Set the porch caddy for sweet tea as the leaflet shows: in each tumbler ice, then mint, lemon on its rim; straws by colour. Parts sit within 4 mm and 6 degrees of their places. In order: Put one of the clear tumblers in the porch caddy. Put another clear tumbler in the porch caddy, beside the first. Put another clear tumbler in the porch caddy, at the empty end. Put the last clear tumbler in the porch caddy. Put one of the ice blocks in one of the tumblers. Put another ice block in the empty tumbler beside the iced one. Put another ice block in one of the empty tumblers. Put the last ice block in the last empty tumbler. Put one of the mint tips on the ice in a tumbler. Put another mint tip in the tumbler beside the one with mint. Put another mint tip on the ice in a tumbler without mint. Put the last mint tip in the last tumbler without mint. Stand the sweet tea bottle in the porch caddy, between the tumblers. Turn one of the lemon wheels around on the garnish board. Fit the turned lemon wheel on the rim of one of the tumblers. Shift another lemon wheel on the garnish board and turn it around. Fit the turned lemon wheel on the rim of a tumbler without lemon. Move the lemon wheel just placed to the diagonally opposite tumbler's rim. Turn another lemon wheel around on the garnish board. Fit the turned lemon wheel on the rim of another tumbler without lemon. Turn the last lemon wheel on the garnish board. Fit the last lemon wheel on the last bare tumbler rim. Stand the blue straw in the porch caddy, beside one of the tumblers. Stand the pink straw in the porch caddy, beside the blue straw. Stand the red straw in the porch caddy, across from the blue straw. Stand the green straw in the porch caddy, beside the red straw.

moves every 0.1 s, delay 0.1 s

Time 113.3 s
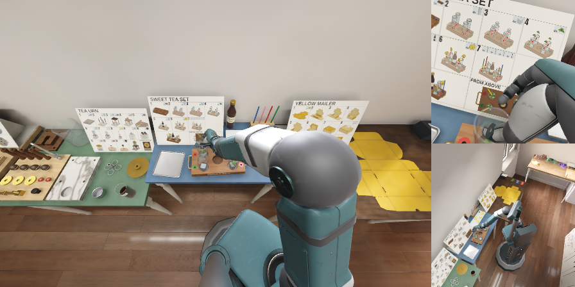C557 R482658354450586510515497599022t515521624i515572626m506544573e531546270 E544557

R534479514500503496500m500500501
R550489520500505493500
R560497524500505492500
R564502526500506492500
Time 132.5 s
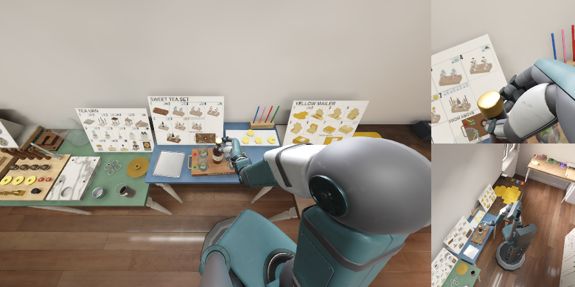C557 R504647343426550545552500585022t515527625i521564625m504564626e539541264 E544557

R500501499
R501500499
hold
R500499499500500500500
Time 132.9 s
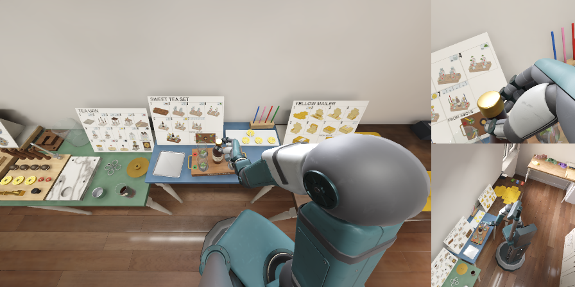C557 R504649344426550545552500585022t515527625i521564625m504564626e538542266 E544557

R500499499
hold
R500500500t502510497i500494498m500496498
Rt501500500i500499500m500499500
Rt500498500i500502500m500502500
Rt500496500i500504500m500505500
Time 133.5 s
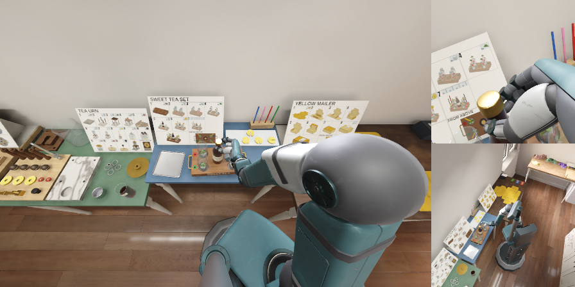C557 R504649344426550545552500585024t516526625i521565625m504564625e538542266 E544557

Rt500491500i500511500m500512500
Ri500512500m500511500
Rt500495500i500507500m500507500
hold
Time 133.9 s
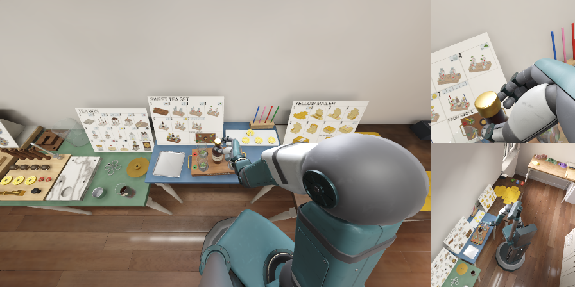C557 R504649344426550545552500585044t515517625i521576626m504576626e538542266 E544557

hold
hold
R500495500
R500485499
R500476499
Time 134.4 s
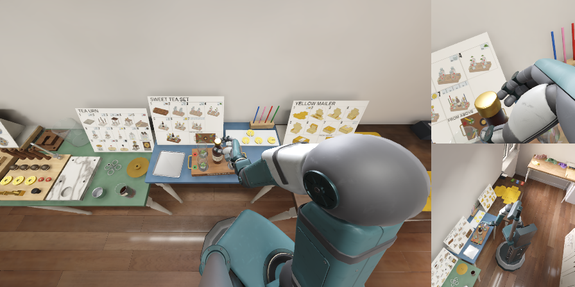C557 R504648344426550545552500585045t515517625i521577625m504577626e538542265 E544557

R500471499
R500472500
R500475500
R500482500
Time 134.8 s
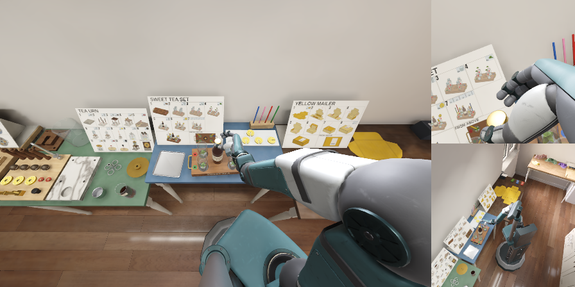C557 R504637343426550545552500585045t515517625i521577625m504577626e542536254 E544557

hold
R500498501
hold
hold
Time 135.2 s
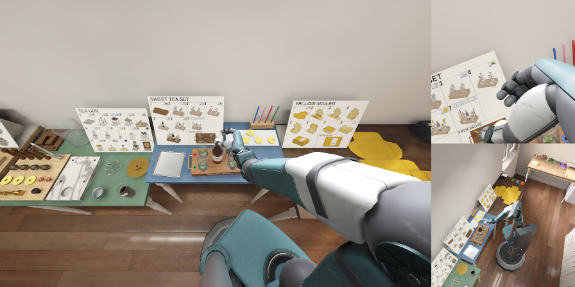C557 R504633344426550545552500585045t515517625i521577625m504577626e543535249 E544557

Ri500501500m500499499
Rt500493501i499508502m500490495
Rt500483501i497519501m501475479
Rt500476499i495523499m502469460
Rt500478497i496520496m501480462
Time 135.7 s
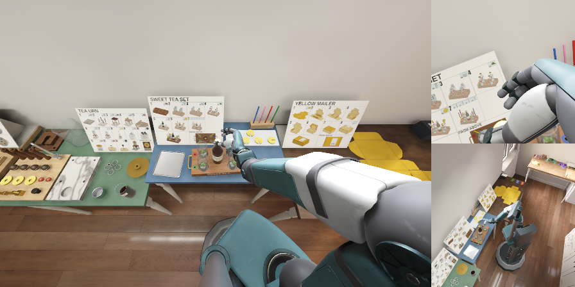C557 R504633344426550545552500585051t515510626i520586627m504564618e544535249 E544557

Ri497511497m501492475
Rm501499488
Rm501499493
Rm500500496
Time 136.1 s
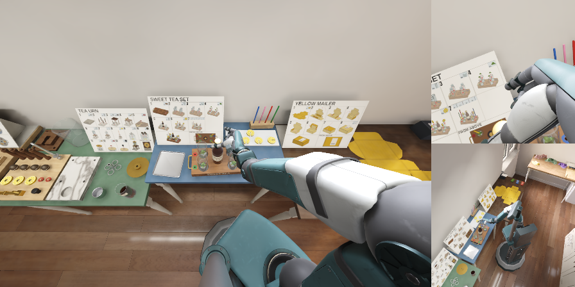C557 R504633344426550545552500585071t515489623i515605624m506544579e543535249 E544557

hold
R502495500500500499500t500517502i500489502
R505487502500500497500
R512488507499500493500t500514501i500487501
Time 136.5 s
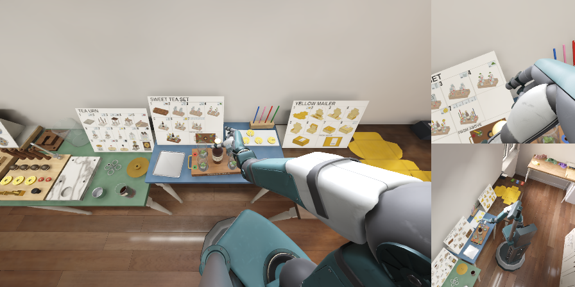C557 R505632344426551545552500585067t515491624i515603625m506544575e544534248 E544557

R521497513498500488500t500502500i500495500
R530512520497500483500t500503500i500494500m500500499
R538526524496500480500i500497500
R544535527494499478500t500502500i500497500
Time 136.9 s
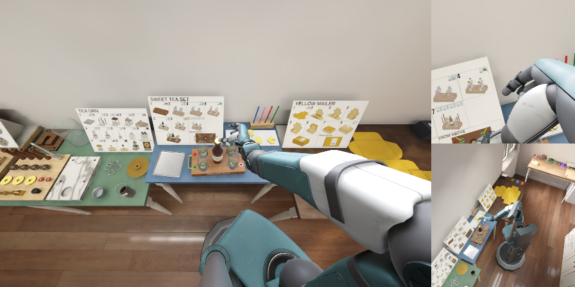C557 R513632349436563544552494585048t516504625i515590626m506544574e546534247 E544557

R546538528493497477500t500499500i500499500
R547540529492496477500t500507500i500492500m500500499
R547541529492495478500t500501500i500498500m500500501
R547540529491493480500t500504500i500495500m501500500
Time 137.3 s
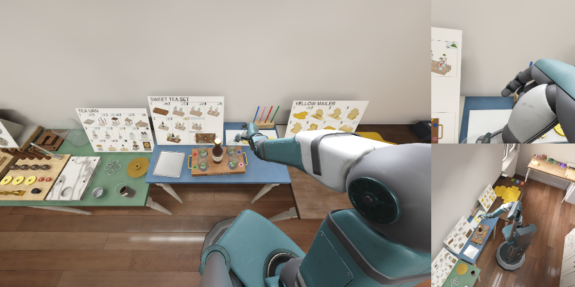C557 R531648360458584534544486589044t516506625i515586626m506544574e548540262 E544557

R548540528490492480500t500498499i500503499m500500501
R548541528490491481500
R548543529490490483500i500503500
R543543526490490485500
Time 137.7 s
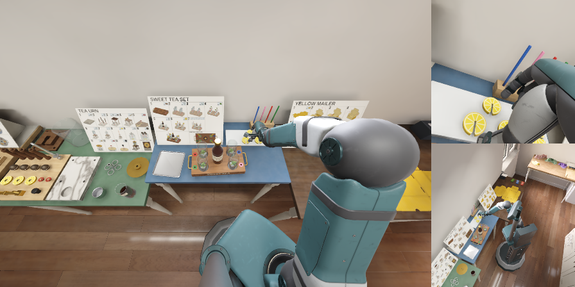C557 R551666372482597517530489595041t515508624i515585625m506544574e553550280 E544557

R537542522491491488500
R528537516494493491500
R517530509497495495500
R508520504499498497500
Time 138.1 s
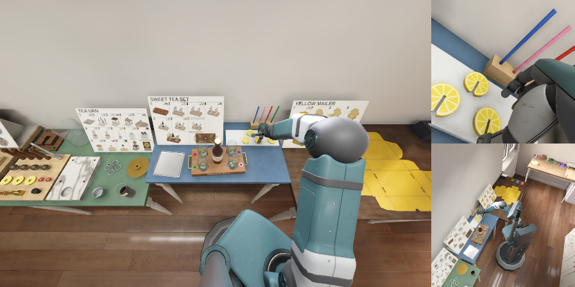C557 R567684380498600502516498599043t515507624i515586626m506544574e560565293 E544557

R504509501
hold
hold
hold
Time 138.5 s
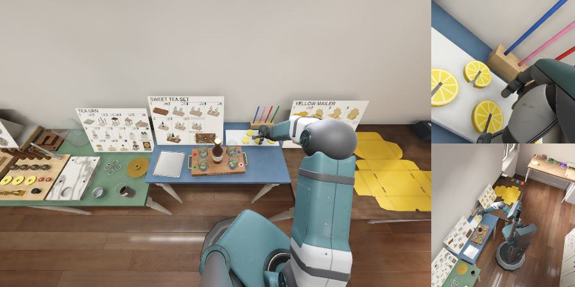C557 R569689381500600501514499599043t515507624i515586626m506544574e561569296 E544557

R500508500
R500515500
R501512501
hold
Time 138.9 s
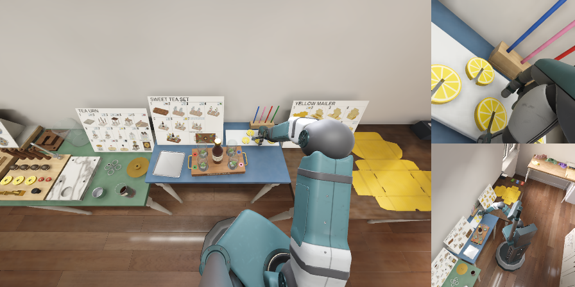C557 R569692382500600501514498599043t515507624i515586626m506544574e561571297 E544557

hold
hold
Rt500506500i500496500
hold
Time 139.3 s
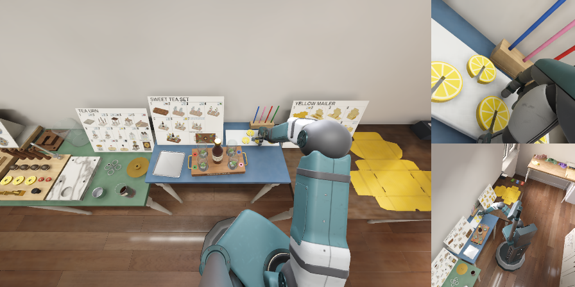C557 R569693382500600502514498599043t515507624i515586626m506544574e561572298 E544557

Rt500506500i500496500
Rt500504500i500495500
Rt500504500
Ri500495500
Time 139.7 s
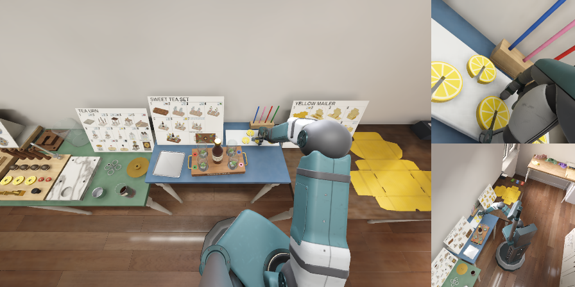C557 R569693382500600502514498599034t515514624i515581626m506544574e561572298 E544557

Rt500503500i500495500
Rt500502500i500497500m500500499
Rt500503500i500497500m500500497
Rt500505500i500496500
Rm500500497
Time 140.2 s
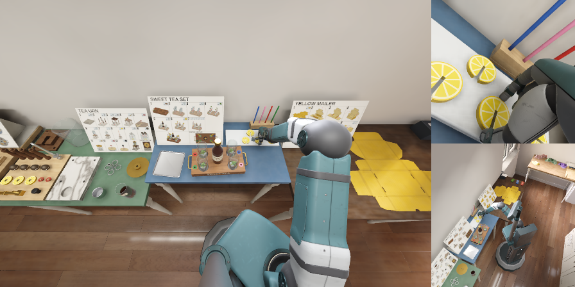C557 R569693382500600502514498599031t515515624i515578626m506544572e561572298 E544557

Ri500495499m500500497
hold
Rm500500498
hold
hold
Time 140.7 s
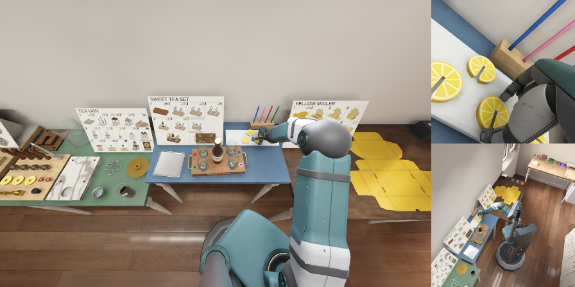C557 R569693382500600501514498599030t515515625i515578625m506544569e561572298 E544557

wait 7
Rt500501500i500499500m500500501
Rt500496500i500504500m500500503
Rt498495500i502505500
Rt491497500i509502500m500500503
Rt483502500i516498500m500500502
Rt480507500i519493500m500500502
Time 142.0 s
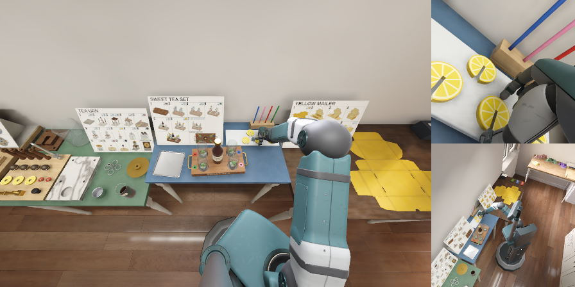C557 R569693382500600501514498599037t512511625i518582625m506544571e561572298 E544557

Rt486509499i514492500m500501502
Rt494509500i505492500
Rt502509501i499492500
Rt504508501i496493499m500500501
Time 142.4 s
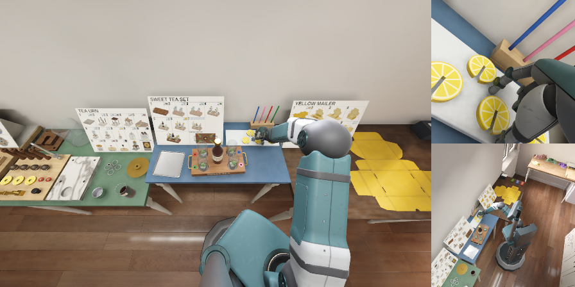C557 R569693382500600502514498599025t493519624i537573626m506544574e561572298 E544557

Rt505505500
Rt506503500i496497499m500500501
Rt508501500i494498499
Rt510500500i492499499m500500501
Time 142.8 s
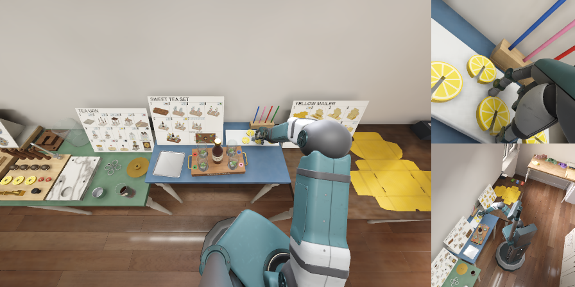C557 R569693382500600502514498599021t495522624i535571625m506544575e561572298 E544557

Rt511501500i490499499
Rt513502500i489499500
Rt513503500i489498500
Rt512504499i490496499
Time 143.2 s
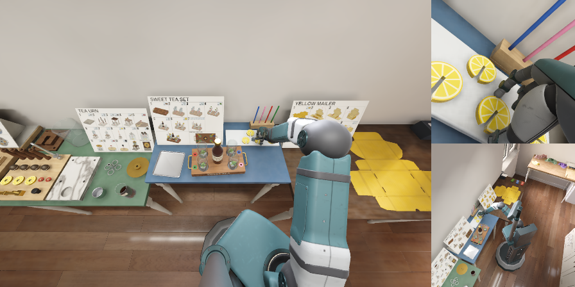C557 R569693382500600502514498599029t506516625i524576625m506544576e561572298 E544557

Rt509505499i494495499
Rt504499500i496500500
Rt501497500i498504500
Rt500496500i499504500
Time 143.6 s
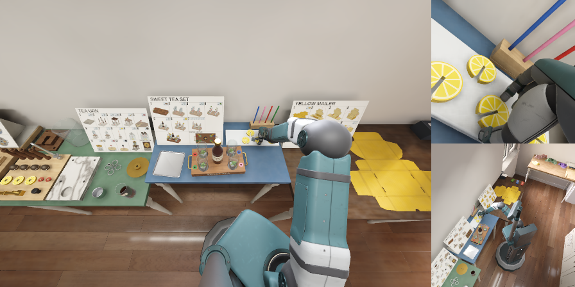C557 R569693382500600502514498599032t518515625i514578625m506544576e561572298 E544557

Rt494497500i505503500
Rt485500500i514499500
Rt478505500i520494500
Rt480508499i519492500
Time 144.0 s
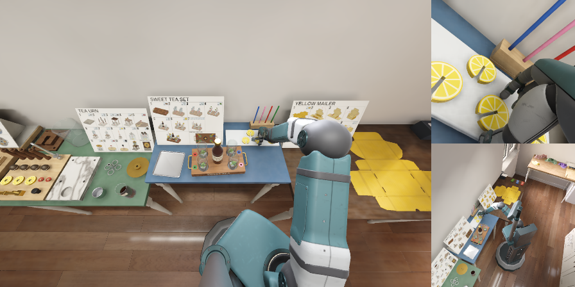C557 R569693382500600502514498599037t512511625i519582625m506544576e561572298 E544557

Rt489509499i510492500
Rt498509500i501492500
Rt503509500i496492499
Rt505506501
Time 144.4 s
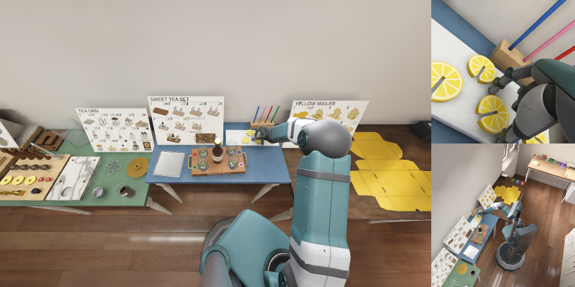C557 R569693382500600502514498599023t493520624i536572626m506544576e561572298 E544557

Rt505503500i496497499
Rt507502501i495498500
Rt509501500i493499499
Rt511501500i491499499
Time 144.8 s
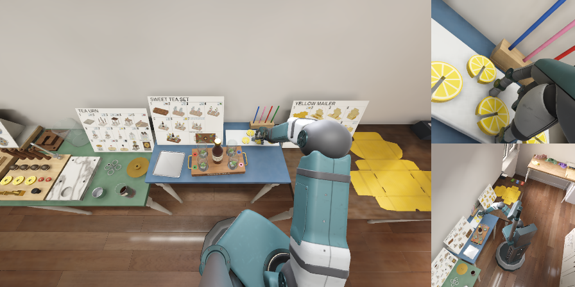C557 R569693382500600502514498599023t497521625i532572625m506544576e561572298 E544557

Rt513501499i490499499
Rt513502500i489498500
Rt512504500i490497500
Rt510505500i492496500
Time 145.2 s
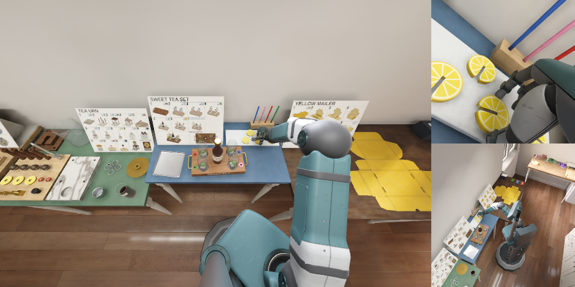C557 R569693382500600502514498599030t508516625i522577625m506544576e561572298 E544557

Rt505500500i495500500
Rt503497500i498502500
Rt501495500i499504500
Rt497496499i502503499
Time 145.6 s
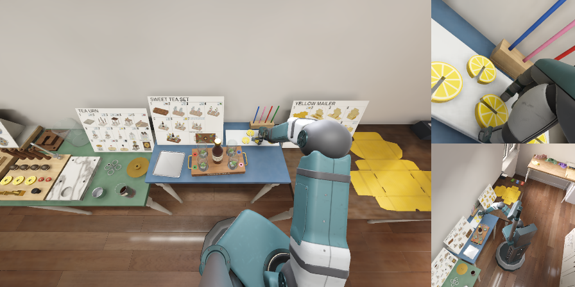C557 R569693382500600502514498599032t517514625i514579626m506544576e561572298 E544557

Rt488499499i510501499
Rt480504500i518497500
Rt479508499i521493500
Rt486509499i514492500
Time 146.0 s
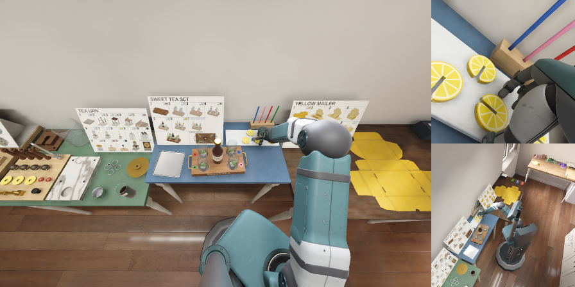C557 R569693382500600502514498599036t506512625i524581625m506544576e561572298 E544557

Rt495509500i504492500
Rt502508501i498492500
Rt504508501i496493500
Rt505504501
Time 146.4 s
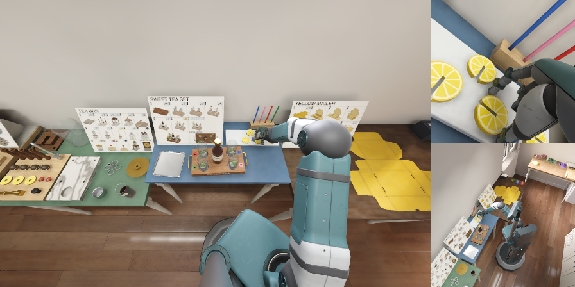C557 R569693382500600502514498599020t494522625i535570625m506544576e561572298 E544557

Rt505503500i496497499
Rt507501500i494498499
Rt508501500i492499499
Rt510501500i492499499
